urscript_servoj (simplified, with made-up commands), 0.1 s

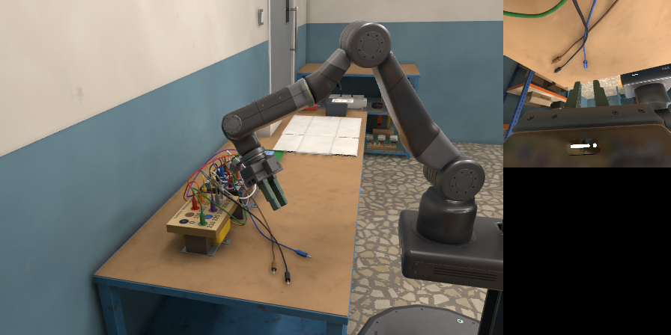R joints -18 44 69 25 95 35, 497 178 125, -53 27 -80, -38 -92 -5, 23. Torso joints 322. Base. Camera 294 1139 628, 25 -89 -38, -96 -26 -3
servoj([-0.3145, 0.7692, 1.2009, 0.4327, 1.6504, 0.6183])
rq_move(201)
set_torso([0.322])
set_base([0.000, 0.000, 0.0000])

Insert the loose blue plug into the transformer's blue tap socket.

servoj([-0.2911, 0.8716, 1.1736, 0.5212, 1.7342, 0.6354])
set_base([0.000, 0.000, -0.0001])
